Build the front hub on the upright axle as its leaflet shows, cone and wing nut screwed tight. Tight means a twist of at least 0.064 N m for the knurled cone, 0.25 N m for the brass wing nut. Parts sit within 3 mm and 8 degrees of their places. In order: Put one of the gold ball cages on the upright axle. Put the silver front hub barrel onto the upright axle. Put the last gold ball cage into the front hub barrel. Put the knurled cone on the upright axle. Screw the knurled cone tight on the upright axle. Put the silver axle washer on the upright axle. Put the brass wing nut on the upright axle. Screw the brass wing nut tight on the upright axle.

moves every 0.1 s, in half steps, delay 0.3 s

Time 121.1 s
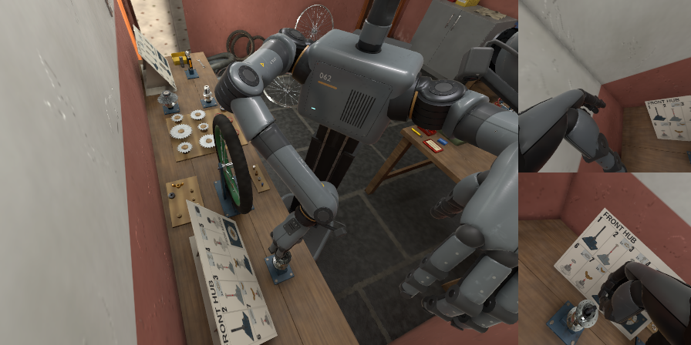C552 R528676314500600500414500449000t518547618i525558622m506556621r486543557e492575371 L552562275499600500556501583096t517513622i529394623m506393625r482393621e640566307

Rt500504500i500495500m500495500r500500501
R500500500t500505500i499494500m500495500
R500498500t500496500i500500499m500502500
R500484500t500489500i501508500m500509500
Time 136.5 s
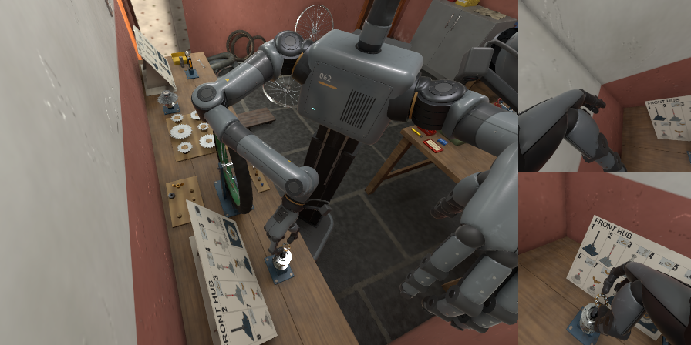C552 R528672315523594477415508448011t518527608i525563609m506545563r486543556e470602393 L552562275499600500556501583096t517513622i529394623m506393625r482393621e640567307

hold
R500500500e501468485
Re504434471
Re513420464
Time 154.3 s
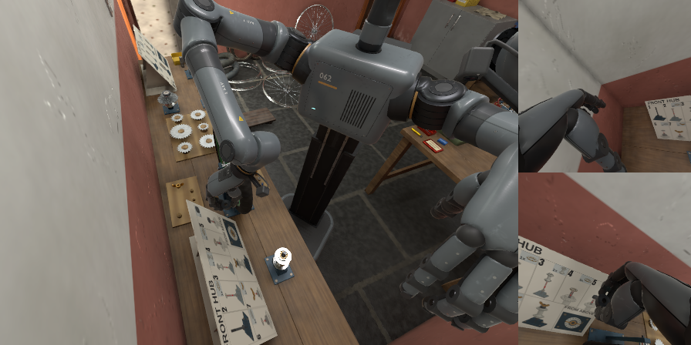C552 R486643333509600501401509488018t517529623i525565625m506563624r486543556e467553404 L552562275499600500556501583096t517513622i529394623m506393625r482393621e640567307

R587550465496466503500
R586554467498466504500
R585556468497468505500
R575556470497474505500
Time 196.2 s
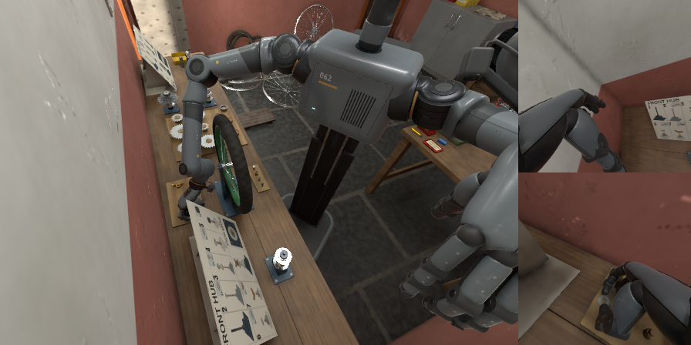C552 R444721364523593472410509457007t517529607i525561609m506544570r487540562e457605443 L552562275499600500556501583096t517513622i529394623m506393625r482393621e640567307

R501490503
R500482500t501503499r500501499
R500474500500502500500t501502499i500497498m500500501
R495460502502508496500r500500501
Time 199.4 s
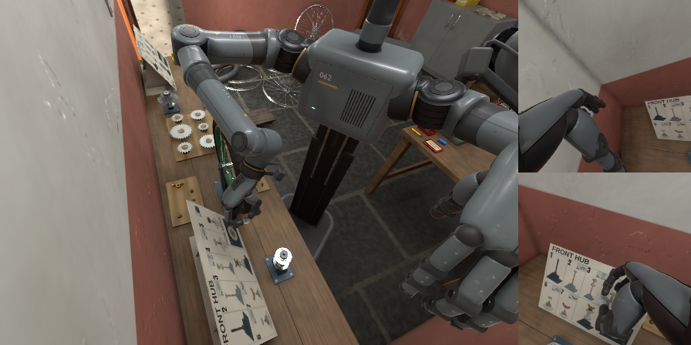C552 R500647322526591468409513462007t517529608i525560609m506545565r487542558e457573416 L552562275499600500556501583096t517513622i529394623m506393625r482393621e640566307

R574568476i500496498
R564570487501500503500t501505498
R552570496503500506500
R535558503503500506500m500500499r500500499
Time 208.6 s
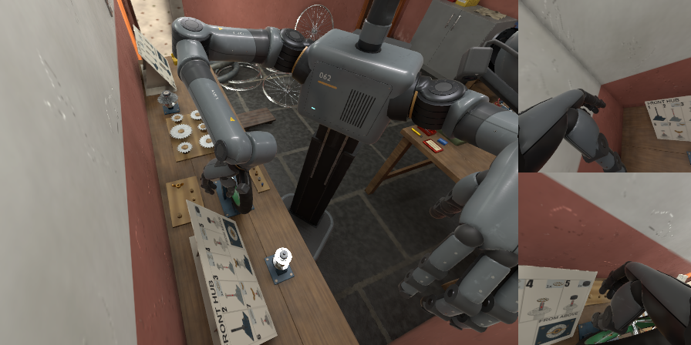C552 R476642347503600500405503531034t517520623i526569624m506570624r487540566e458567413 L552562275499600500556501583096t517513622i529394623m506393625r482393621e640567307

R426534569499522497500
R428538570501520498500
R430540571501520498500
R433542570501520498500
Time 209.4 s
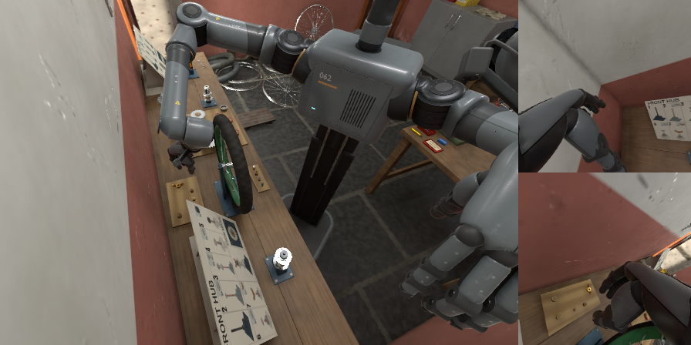C552 R444656378507600498420507560033t517522624i526571625m506572625r487541566e455569444 L552562275499600500556501583096t517513622i529394623m506393625r482393621e640567307

R467584548502518505500
R483592536502514508500
R489598528502512508500
R486600522502512508500
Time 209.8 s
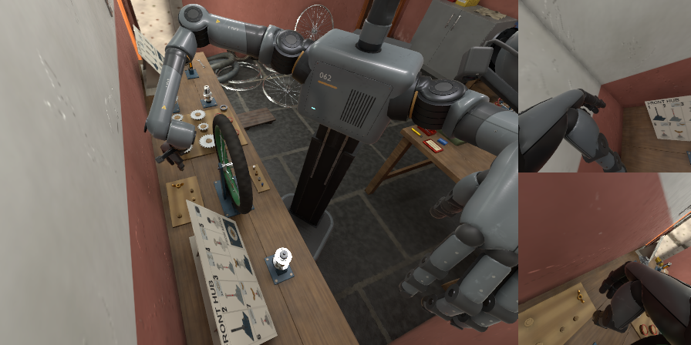C552 R431670392507600498430507571033t517522624i526571625m506572625r487541566e455573449 L552562275499600500556501583096t517513622i529394623m506393625r482393621e640567307

R475590514503508506500
R466578509501506503500
R466560504499504502500
R474540502499502502500
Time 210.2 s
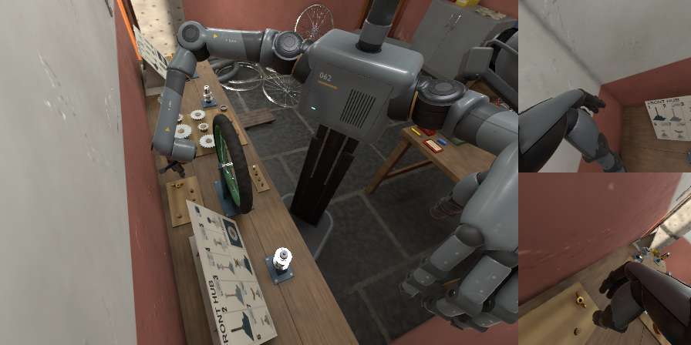C552 R427691399502600499438502578033t517522624i526571625m506572625r487541566e454583443 L552562275499600500556501583096t517513622i529394623m506393625r482393621e640567307

R486520501
hold
R500498500
hold
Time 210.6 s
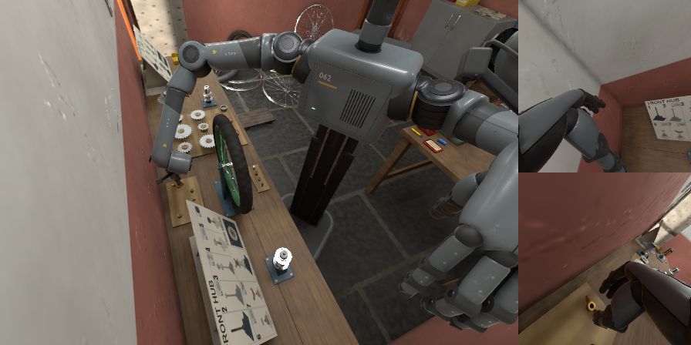C552 R420705400500600500440500580033t517522624i526571625m506572625r487541566e454593437 L552562275499600500556501583096t517513622i529394623m506393625r482393621e640567307

hold
hold
hold
hold
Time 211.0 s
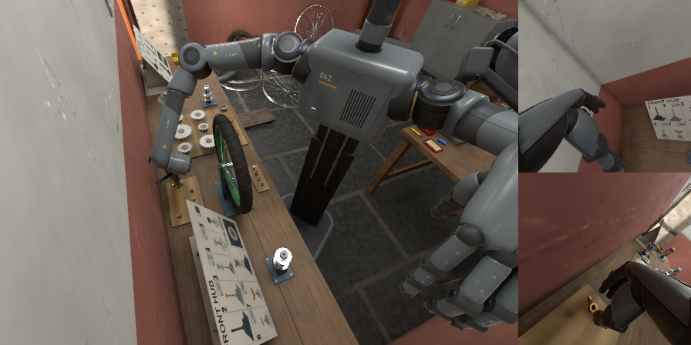C552 R420706400500600500440500580033t517522624i526571625m506572625r487541566e454593437 L552562275499600500556501583096t517513622i529394623m506393625r482393621e640567307

R503518504
R502538508e502520483
R502540505
R500530500500500500500
R500522500
R500516500
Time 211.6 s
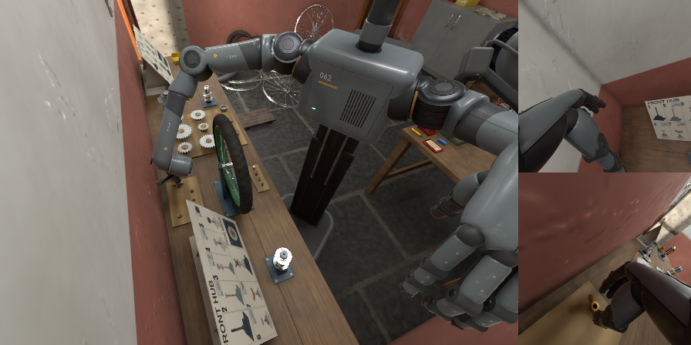C552 R420710401500600500440500580033t517522624i526571625m506572625r487541566e454596435 L552562275499600500556501583096t517513622i529394623m506393625r482393621e640567307

R502510501
R502506501
hold
hold
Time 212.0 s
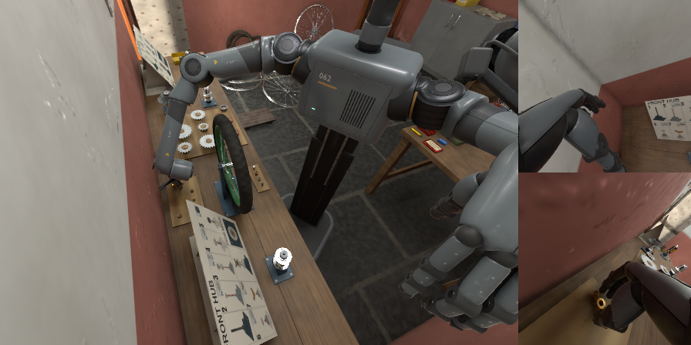C552 R420716401500600500440500580033t517522624i526571625m506572625r487541566e455599433 L552562275499600500556501583096t517513622i529394623m506393625r482393621e640567307

Rt500503500i500496500m500497500
R500500500t500505500i499493500m500495500
Rt500505500m500495500
Rt500504500i499493500m500494500
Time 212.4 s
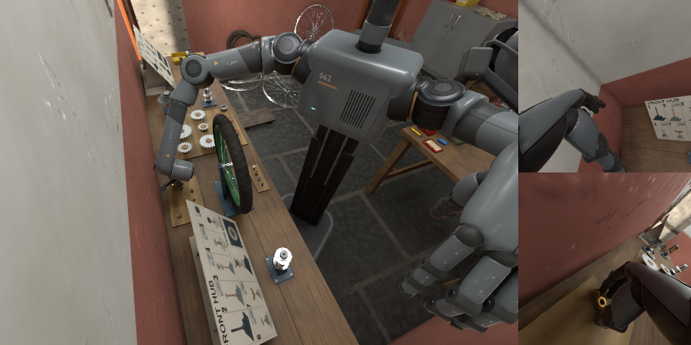C552 R420717401500600500440500580033t517522624i526571625m506571625r487541566e455600433 L552562275499600500556501583096t517513622i529394623m506393625r482393621e640567307

Rt500504500i499493500m500495500
Rt500504500i499493500m500494500
Rt500504500i499492499m500494500
Rt500499500i500498499m500494500
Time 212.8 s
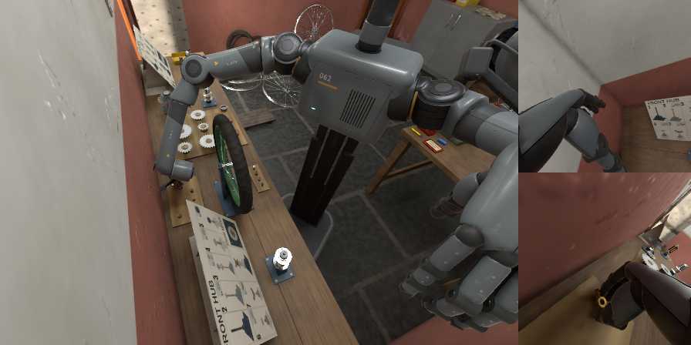C552 R420717401500600500440500580019t517528624i525562625m506565625r487541566e455600433 L552562275499600500556501583096t517513622i529394623m506393625r482393621e640567307

Rm500494500
Rm500494500
Rt500504499i500497499m500499499
Rt501510498i500495499m500498498r500500499
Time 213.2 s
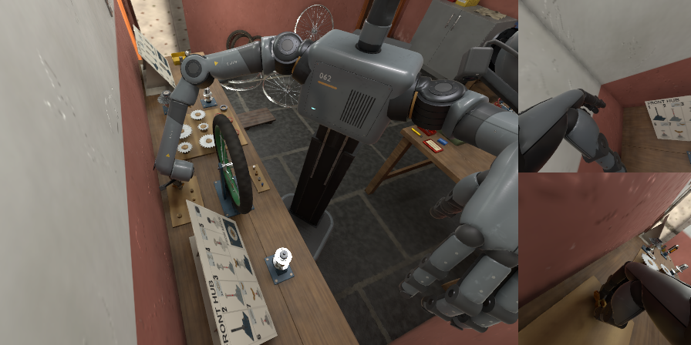C552 R420717401500600500440500580014t516528624i525559625m506557625r487541566e455600433 L552562275499600500556501583096t517513622i529394623m506393625r482393621e640567307

Rt501515496i499493498m500496497r500500497
Rt501513497
Ri499493498m500495498r500500497
Rt502512497m500494497r500500497
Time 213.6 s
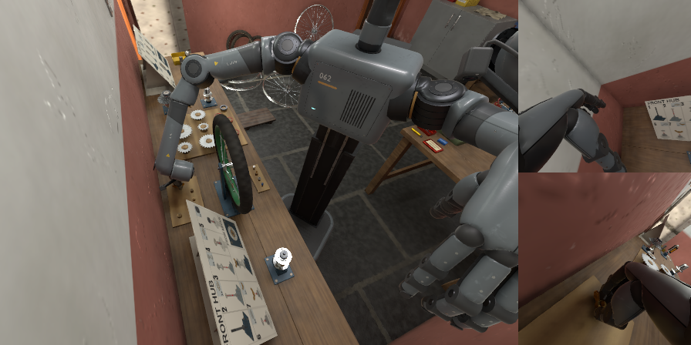C552 R420717401500600500440500580011t517529624i524558625m506556625r487541566e455600433 L552562275499600500556501583096t517513622i529394623m506393625r482393621e640567307

Rt502513497i499492497r500500497
Rr500500497
Rr500500497
R500498500t502514496
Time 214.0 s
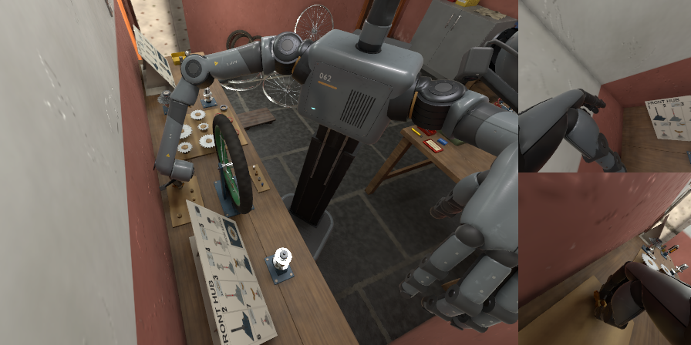C552 R420717401500600500440500580010t516530623i524558625m506556625r487541562e455600433 L552562275499600500556501583096t517513622i529394623m506393625r482393621e640567307

R500486500t502515496r500501498
R500472500
R504454502500498500500i499492497m500494497r500501499
R507438504499496497500i499491497r500501499
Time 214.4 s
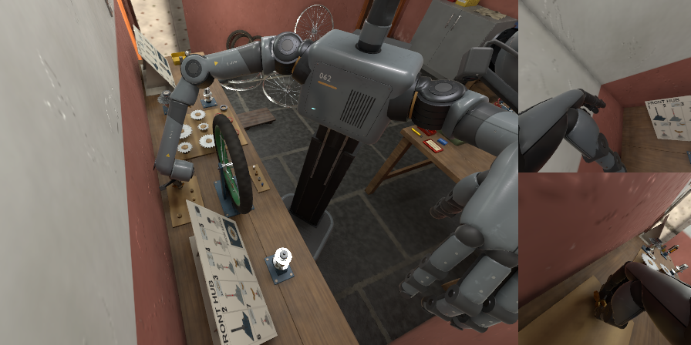C552 R420716401500600500440500580010t516530624i524557625m506555624r487541558e455600433 L552562275499600500556501583096t517513622i529394623m506393625r482393621e640567307

R510420503499494497500t502516495m500493497r500501499
R515406501499492497500t502517495
R520398497499490497500
R523396492499490497500t502516495i499490496
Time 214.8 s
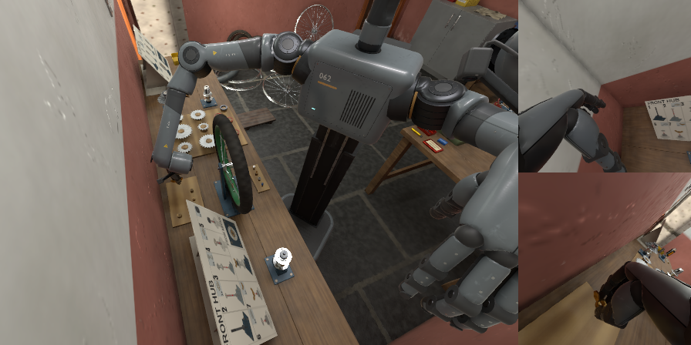C552 R421705402501600499439501579010t516530624i524558625m506555624r487542557e454592437 L552562275499600500556501583096t517513622i529394623m506393625r482393621e640567307

R525396488499490497500
R529398484501488498500
R533400477500486500500
R536406467500486500500
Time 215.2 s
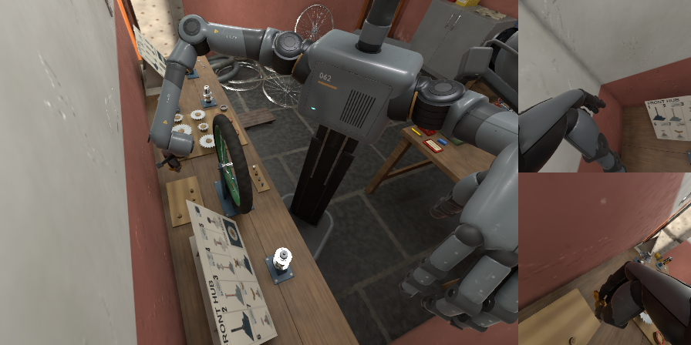C552 R425682400502600498433503574010t516530623i524557625m506555625r486543557e455579448 L552562275499600500556501583096t517513622i529394623m506393625r482393621e640567307

R542416455500482500500
R548426440500478500500
R550438427502476501500e494484465
R552450419502474501500
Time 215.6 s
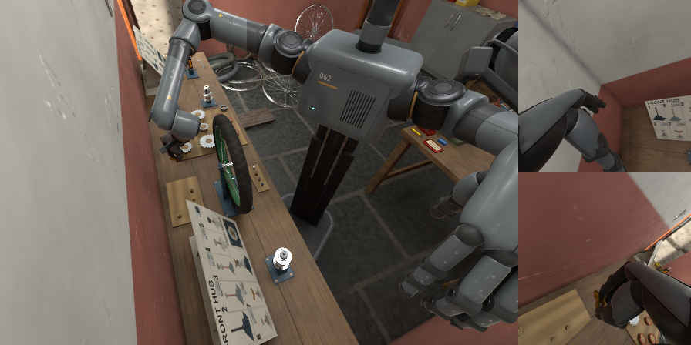C552 R433661395502600498425503566010t516530623i524557625m506555625r486543557e457569456 L552562275499600500556501583096t517513622i529394623m506393625r482393621e640567307

R555458414501474503500
R555464411501474503500
R553470410501474503500
R555476411501472503500
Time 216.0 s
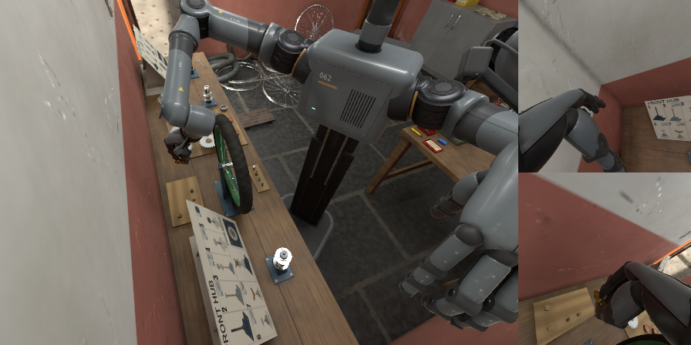C552 R444648378501600499414502551010t516530623i524557625m506555625r486543557e457566449 L552562275499600500556501583096t517513622i529394623m506393625r482393621e640567307

R557480410501472503500
R558482409499470502500
R561488412499468502500e514498419
R565490412501466503500
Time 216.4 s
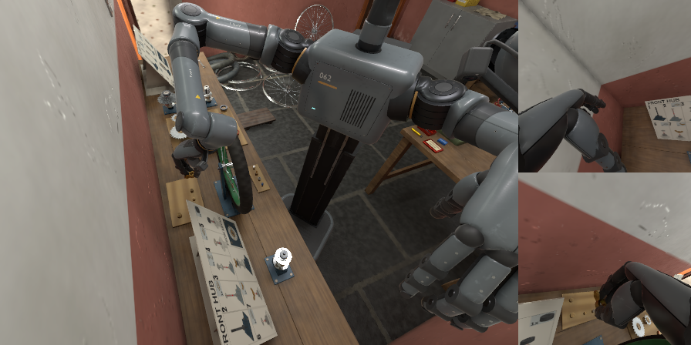C552 R456641359499600500405499532010t516530623i524557625m506555625r486543557e455567434 L552562275499600500556501583096t517513622i529394623m506393625r482393621e640567307

R567492418501466503500
R570496424500464500500
R571502431500462500500
R572506439500462500500
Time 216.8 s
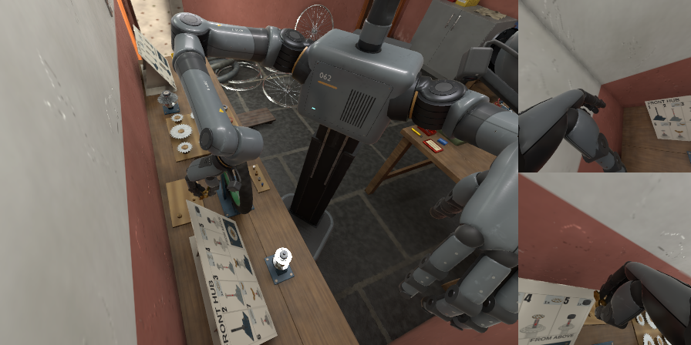C552 R470639339497600500400497508010t516530623i524557625m506555625r486543557e458566416 L552562275499600500556501583096t517513622i529394623m506393625r482393621e640567307

R572512450500464500500
R570516458500464500500
R571520465498462499500
R571524473498462499500
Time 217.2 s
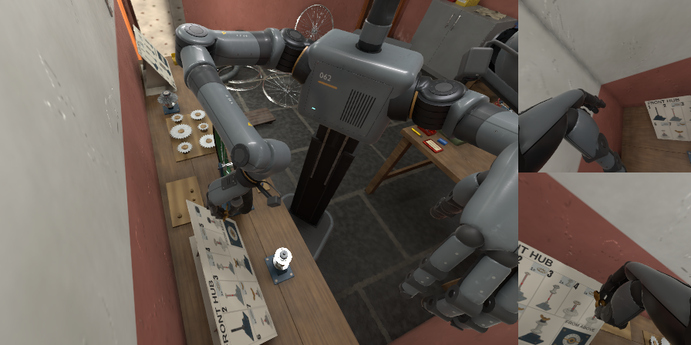C552 R486640325497600501402497480010t516530623i524557625m506555625r486543557e463568402 L552562275499600500556501583096t517513622i529394623m506393625r482393621e640567307

R569526478500462500500
R567528481501462498500
R565532485499464497500
R562534486499464497500
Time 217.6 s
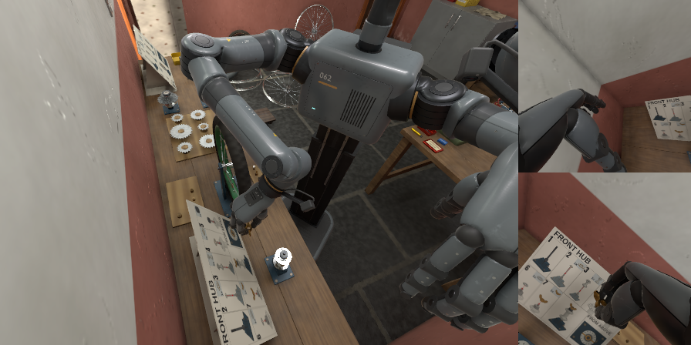C552 R502645317497600500412497453010t516530623i524557625m506555625r486543557e468570394 L552562275499600500556501583096t517513622i529394623m506393625r482393621e640567307

R557534487501464498500
R553536490500462500500
R547542493498462499500
R539548498499464497500
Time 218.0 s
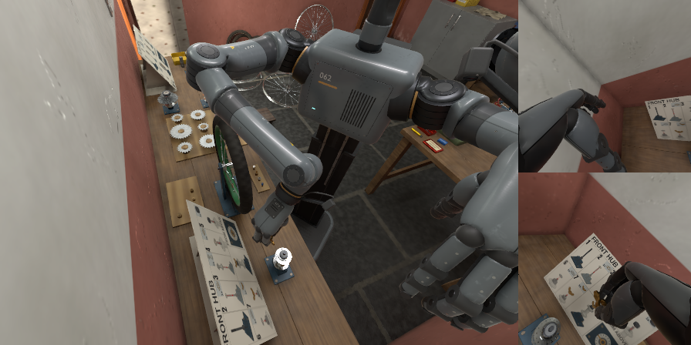C552 R516652314498600500428499430010t516530623i524557625m506555625r486543557e471573389 L552562275499600500556501583096t517513622i529394623m506393625r482393621e640567307

R529554504501464498500
R519556510501464498500
R512554511499468497500
R509544509499474497500
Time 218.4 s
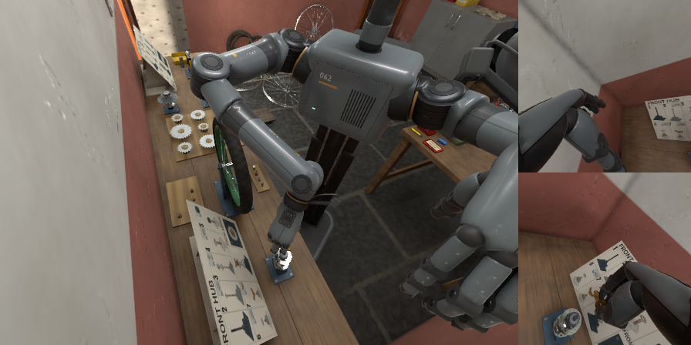C552 R526662313499600500451500413010t516530623i524557625m506555625r486543557e473577386 L552562275499600500556501583096t517513622i529394623m506393625r482393621e640567307

R505524507500486500500
R501508503500496500500
hold
R500498500
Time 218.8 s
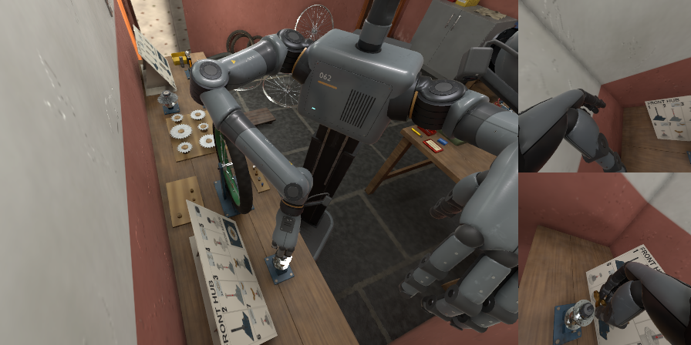C552 R528672315500600500471500404010t516530623i524557625m506555625r486543557e472582387 L552562275499600500556501583096t517513622i529394623m506393625r482393621e640567307

hold
hold
hold
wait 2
R504508497
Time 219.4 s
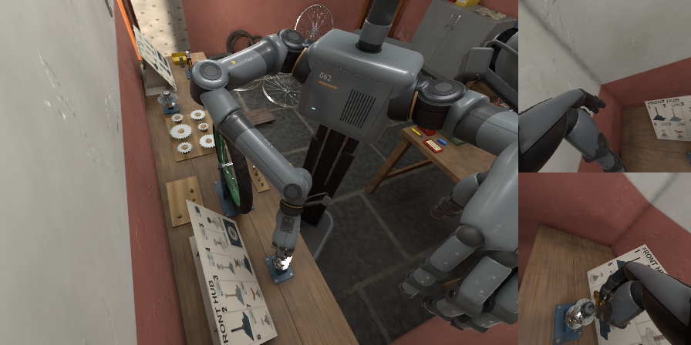C552 R528673315500600500472500404010t516530623i524557625m506555625r486543557e472582387 L552562275499600500556501583096t517513622i529394623m506393625r482393621e640567307

R505516496
R505520496
R504518497
R502514501
R500508500
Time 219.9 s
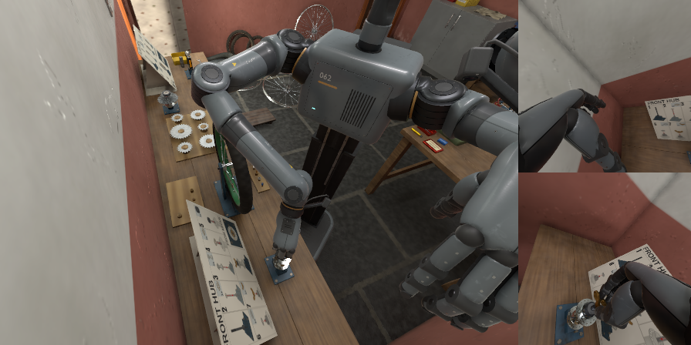C552 R529675314500600500472500404010t516530623i524557625m506555625r486543557e473583386 L552562275499600500556501583096t517513622i529394623m506393625r482393621e640567307

R498506499
R496506498t503516496
R496508498
R500510500
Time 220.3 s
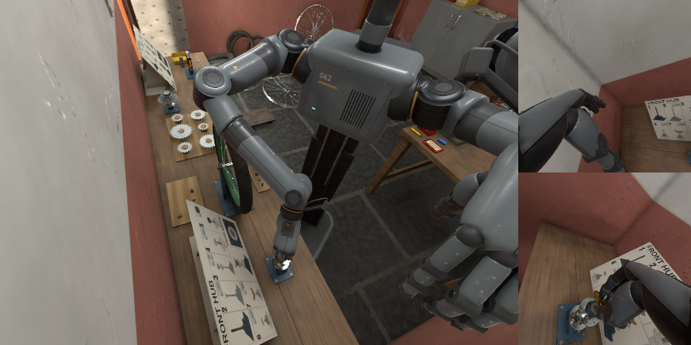C552 R530678314500600500472500404010t516530623i524557625m506555625r486543557e474585385 L552562275499600500556501583096t517513622i529394623m506393625r482393621e640567307

hold
hold
hold
R500504500
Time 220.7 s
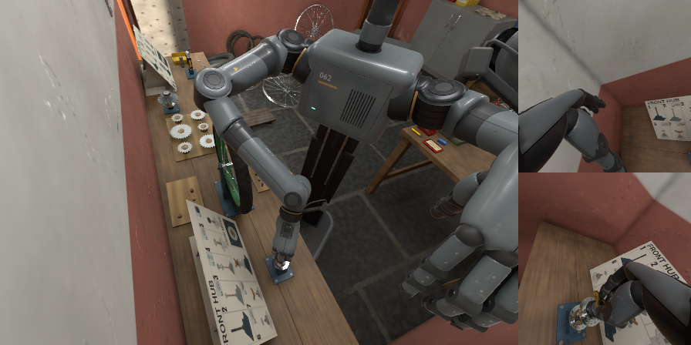C552 R529679314500600500472500404010t517530624i524557625m506555624r486543557e474586385 L552562275499600500556501583096t517513622i529394623m506393625r482393621e640567307

R500508500500506500500
R500506500500546500500
R500502500500588500500
R498502499500606500500
R500502500500602500500t504517495i499491497m500494497
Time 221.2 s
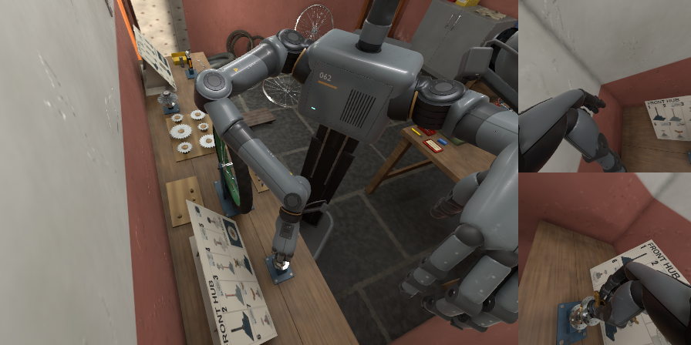C552 R529680314500600500470500405010t517530624i524557624m506555624r486543557e474587385 L552562275499600500556501583096t517513622i529394623m506393625r482393621e640567307

R500502500499564502500
R500502500499524502500
hold
hold
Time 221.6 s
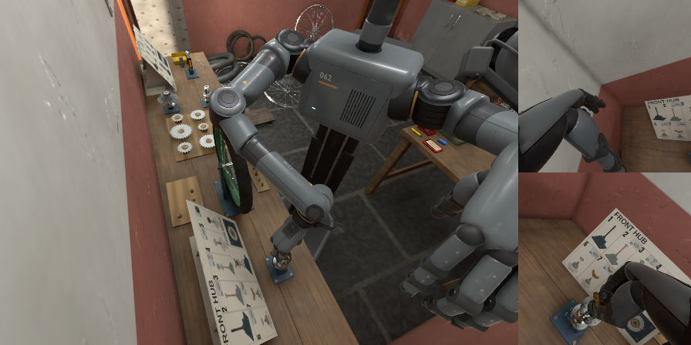C552 R529680314501600500415501447010t515530624i524557624m506555624r486543557e485596377 L552562275499600500556501583096t517513622i529394623m506393625r482393621e640567307

R501502498
Re507482490
Re514460483
Re517454482
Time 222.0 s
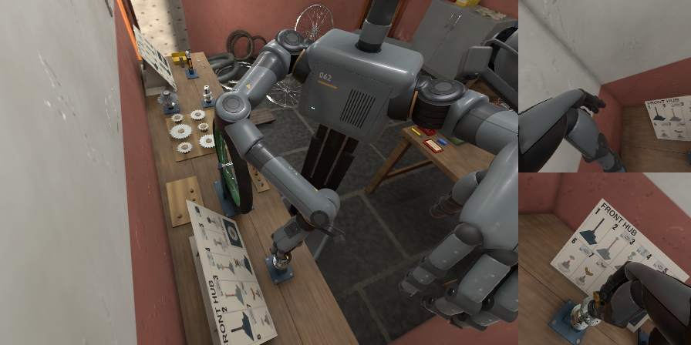C552 R529680314500600500410500456010t516530624i524557625m506555624r486543557e487597376 L552562275499600500556501583096t517513622i529394623m506393625r482393621e640567307

Re518454483
hold
hold
Re504496497
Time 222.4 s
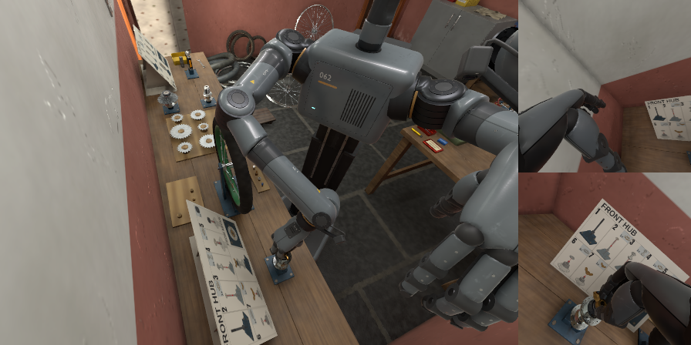C552 R529680314500600500410499456010t516530624i524557625m506555624r486543557e489590373 L552562275499600500556501583096t517513622i529394623m506393625r482393621e640567307

Rt505517495
hold
Rt504514496i499493498m500495498
Rt501505499i500497499m500498499
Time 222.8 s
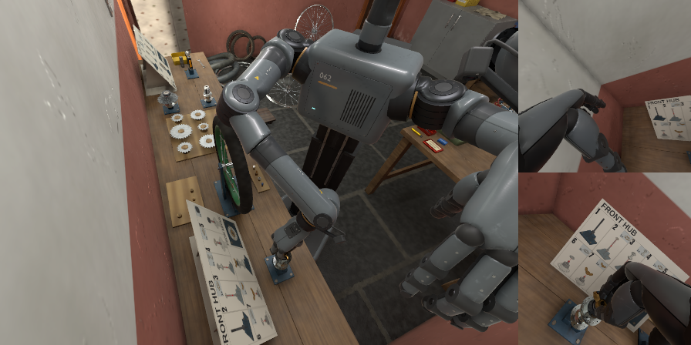C552 R529680314500600500410500456010t516530624i524557625m506555624r486543557e491587372 L552562275499600500556501583096t517513622i529394623m506393625r482393621e640567307

Rt500499500i500501500m500501500
Rt500499500m500501500
Rt500499500i500502500m500502500
Rt500498500i500502500m500502500
Rt501495500i501506500m500506500r500500501
Rt501491500i501512500m500515500r500499505
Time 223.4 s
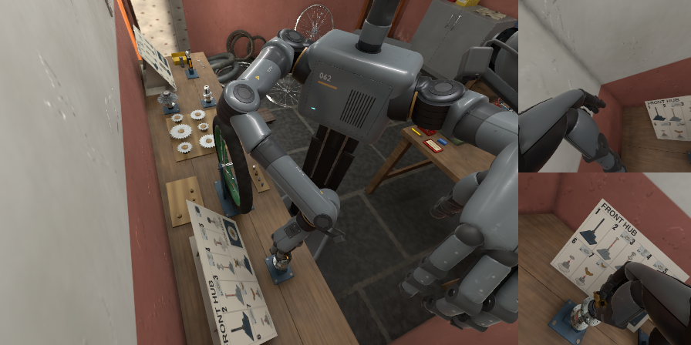C552 R529680314500600500410500456014t515528624i525559625m506557625r486543557e491586372 L552562275499600500556501583096t517513622i529394623m506393625r482393621e640567307

R500500500t501488500i501515500m500518500r500497506
Rt501489500i501514500m500515500r500498507
Rt501495500r500499505
Rm500503500
Rr500500502
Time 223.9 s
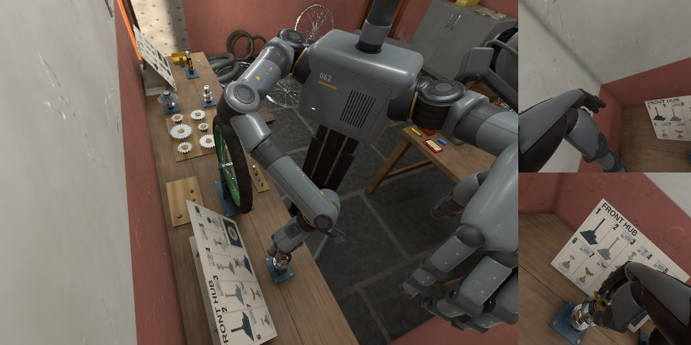C552 R529681314500600500410500456035t516519624i526571625m506572625r487541561e491587372 L552562275499600500556501583096t517513622i529394623m506393625r482393621e640567307

hold
R500498500
R500480500
R500462500500498500500
R491464500500486500500
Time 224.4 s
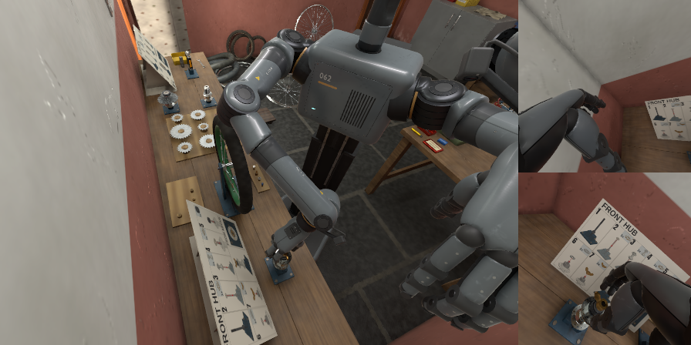C552 R529681314500600500410500456049t517514624i526579625m506579625r487540566e491587372 L552562275499600500556501583096t517513622i529394623m506393625r482393621e640567307

R481478497500472500500
R468492492500464500500
R457502488501464498500
R462512491501464498500
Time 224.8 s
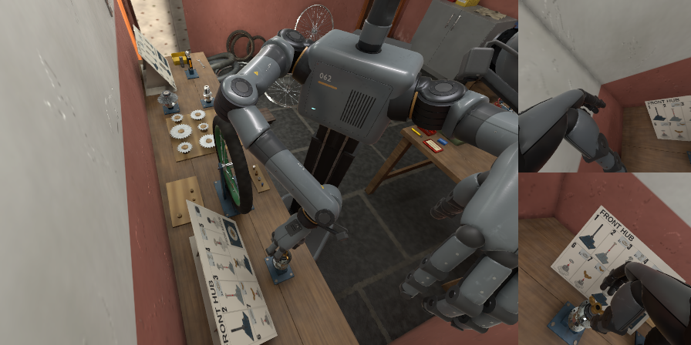C552 R528675314500600500412500452049t517514624i526579625m506579625r487540567e489582373 L552562275499600500556501583096t517513622i529394623m506393625r482393621e640567307

R475518496500466500500
R489522499500478500500
R496524498
R501516498
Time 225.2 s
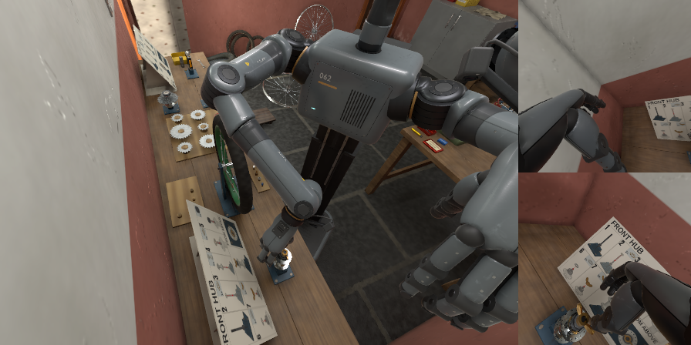C552 R520675312500600500428500430049t517514624i526579625m506579625r487540567e481578378 L552562275499600500556501583096t517513622i529394623m506393625r482393621e640567307

R500506500
hold
hold
hold
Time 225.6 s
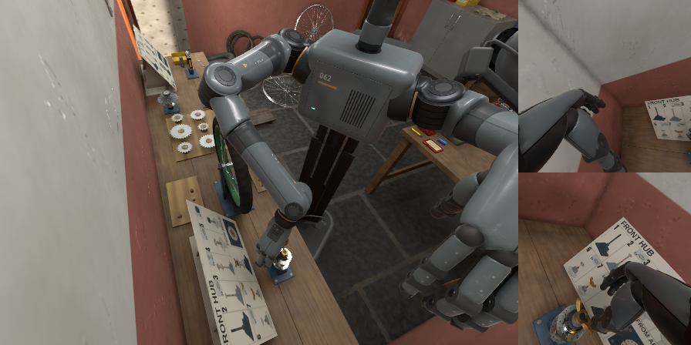C552 R519679311500600500436501424049t517514624i526579625m506579625r487540567e480580379 L552562275499600500556501583096t517513622i529394623m506393625r482393621e640567307

hold
R520502513500496500500
R541504522500494500500
R556504505500492500500
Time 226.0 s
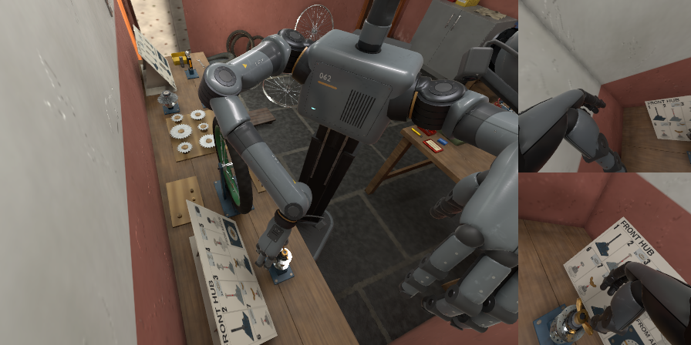C552 R519680311500600500435500424049t517514624i526579625m506579625r487540567e480580379 L552562275499600500556501583096t517513622i529394623m506393625r482393621e640567307

R561500476500492500500
R536498446500492500500
R499498434500494500500
R461500450500494500500
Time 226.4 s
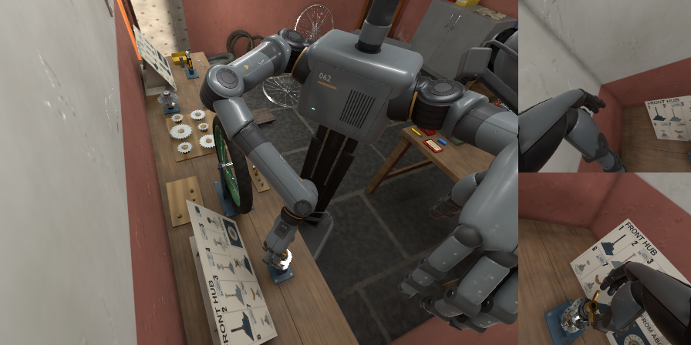C552 R526680313500600500438500421047t516516624i526579625m506579625r487540567e482581377 L552562275499600500556501583096t517513622i529394623m506393625r482393621e640567307

R436500479498492499500
R437500520497492501500t501504499
R457500554499494502500
R496500566500494500500t498503499
